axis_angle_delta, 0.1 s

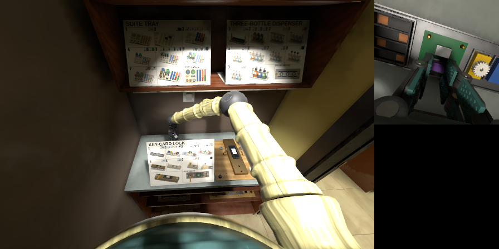R 847 70 46, 0 0 -100, 0 100 0, 23. Base. Camera 133 -4 844, 76 -3 -65, -5 -100 0

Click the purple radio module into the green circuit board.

position: -0.1 0.0 -1.2; rotation: -0.62 0.77 0.15 0.1; gripper: 1.4
base: 0.0 0.0 0.0
